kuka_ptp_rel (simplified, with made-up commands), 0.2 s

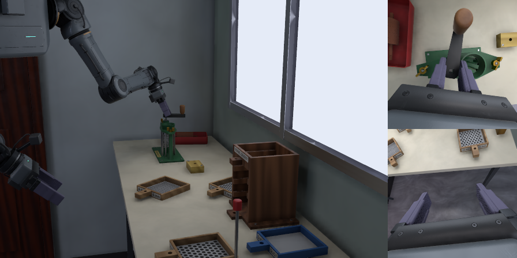R joints 22 45 -46 94 -38 -8 -141, 503 -148 990, 39 63 -67, 85 -52 0, 94. L joints 19 18 107 89 6 -92 102, 72 767 1008, 33 25 -91, 61 -79 1, 27. Torso joints 630. Base. Camera 1436 -737 1408, -61 76 -23, 78 62 0

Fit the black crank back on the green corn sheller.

R: PTP_REL {A1 -0.02, A2 0.07, A3 0.02, A4 0.03, A5 -0.01, A6 0.03, A7 0.01}
L: PTP_REL {A1 0.12, A2 -0.18, A3 0.40, A4 -0.65, A5 -0.07, A6 0.84, A7 -0.36}
L: GRIP(0.0)
